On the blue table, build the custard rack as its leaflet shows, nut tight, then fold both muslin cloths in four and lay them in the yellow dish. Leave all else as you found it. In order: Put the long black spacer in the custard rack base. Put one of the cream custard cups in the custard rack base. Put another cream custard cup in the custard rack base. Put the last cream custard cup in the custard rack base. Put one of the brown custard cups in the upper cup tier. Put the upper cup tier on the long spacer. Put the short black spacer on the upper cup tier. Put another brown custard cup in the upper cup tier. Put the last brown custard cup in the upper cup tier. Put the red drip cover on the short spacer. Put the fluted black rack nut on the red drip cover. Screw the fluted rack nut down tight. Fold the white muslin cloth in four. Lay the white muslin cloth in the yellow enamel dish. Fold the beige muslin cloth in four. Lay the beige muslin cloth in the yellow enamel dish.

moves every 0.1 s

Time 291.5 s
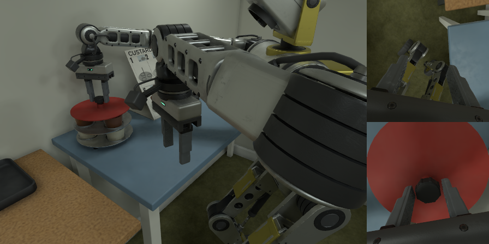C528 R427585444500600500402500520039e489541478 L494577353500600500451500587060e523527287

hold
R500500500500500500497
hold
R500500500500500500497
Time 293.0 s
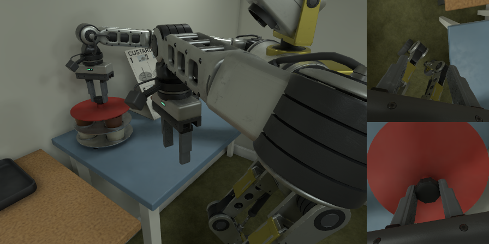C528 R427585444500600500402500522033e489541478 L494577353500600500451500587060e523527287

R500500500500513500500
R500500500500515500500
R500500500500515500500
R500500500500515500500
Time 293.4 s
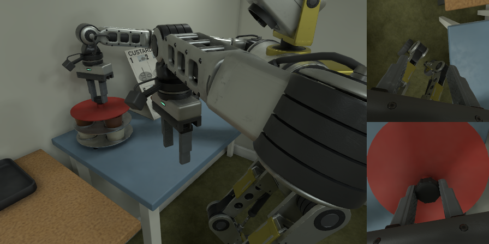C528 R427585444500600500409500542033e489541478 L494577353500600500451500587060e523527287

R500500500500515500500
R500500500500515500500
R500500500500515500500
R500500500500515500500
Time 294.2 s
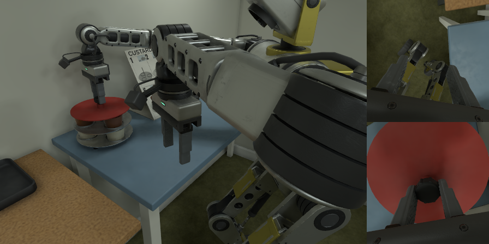C528 R427585444500600500438500578033e489541478 L494577353500600500451500587060e523527287

R500500500500515500500
R500500500500515500500
R500500500500515500500
R500500500500515500500
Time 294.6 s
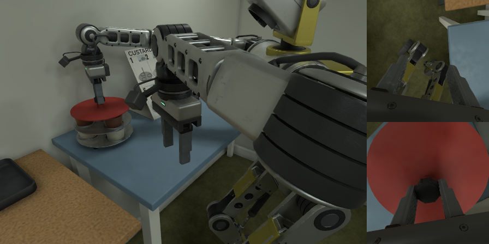C528 R427585444500600500458500591033e489541478 L494577353500600500451500587060e523527287

R500500500500513500500
R500500500500507500500
hold
hold
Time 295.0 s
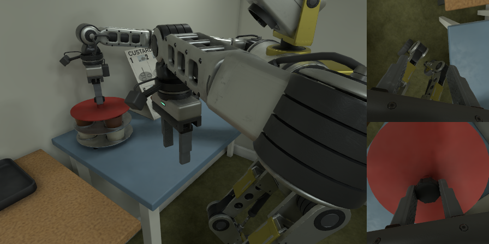C528 R427585444500600500469500595033e489541478 L494577353500600500451500587060e523527287

R500500500500505500500
R500500500500520500500
R500500500500533500500
R500500500500539500500
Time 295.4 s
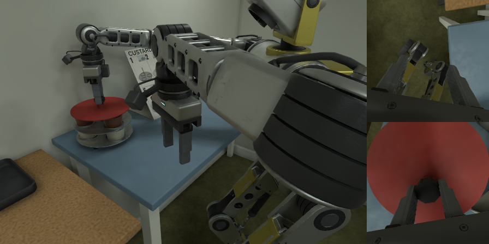C528 R427585444500600500496500600033e489541478 L494577353500600500451500587060e523527287

R500500500500540500500
R500500500500540500500
R500500500500539500500
R500500500500539500500
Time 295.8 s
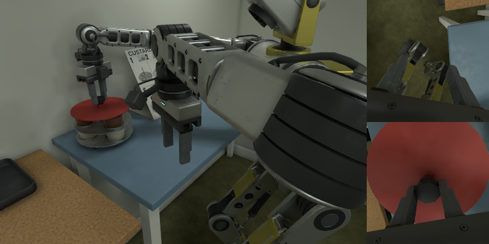C528 R427585444500600500554500584033e489541479 L494577353500600500451500587060e523527287

R500500500500540500500
R500500500500540500500
R500500500500540500500
R500500500500540500500
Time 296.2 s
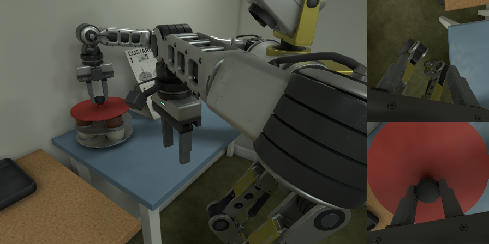C528 R427585444500600500592500538033e489541479 L494577353500600500451500587060e523527287

R500500500500539500500
R500500500500539500500
R500500500500540500500
R500500500500535500500
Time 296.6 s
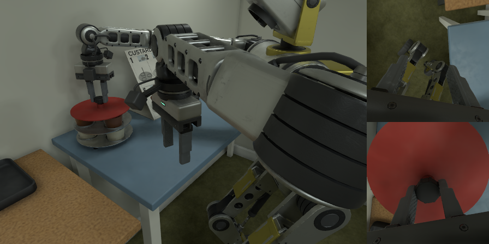C528 R427585444500600500598500479033e489541478 L494577353500600500451500587060e523527287

R500500500500520500500
hold
hold
R500500500500500500518
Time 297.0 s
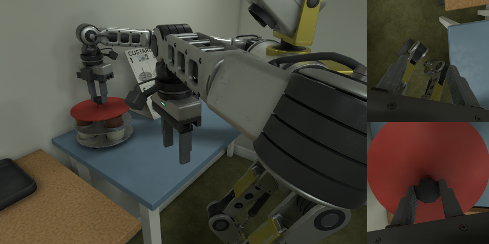C528 R427585444500600500593500462033e489541478 L494577353500600500451500587060e523527287

hold
hold
hold
hold
R500500500500493500500
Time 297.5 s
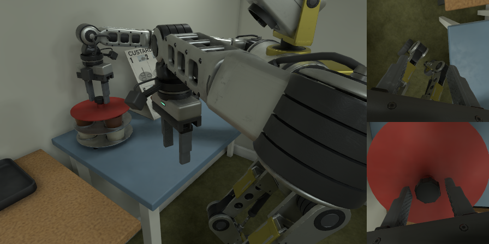C528 R427585444500600500593500462051e489541478 L494577353500600500451500587060e523527287

R500500500500470500500
R500500500500450500500
R500500500500442500500
R500500500500441500500
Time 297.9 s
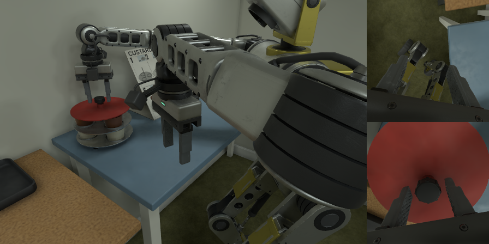C528 R427585444500600500597500525051e489541478 L494577353500600500451500587060e523527287

R500500500500441500500
R500500500500441500500
R500500500500441500500
R500500500500441500500
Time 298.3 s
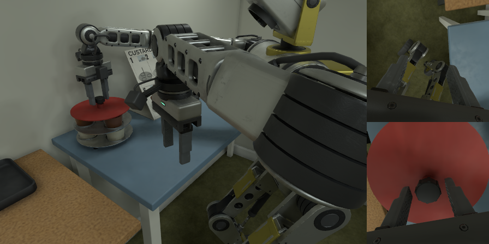C528 R427585444500600500541500591051e489541478 L494577353500600500451500587060e523527287

R500500501500441500500
R500500501500441500500
R500500500500441500500
R500500499500441500500
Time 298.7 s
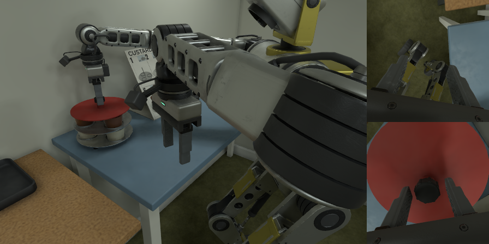C528 R427585444500600500454500589051e489541478 L494577353500600500451500587060e523527287

R500500500500441500500
R500500500500449500500
R500500500500471500500
hold
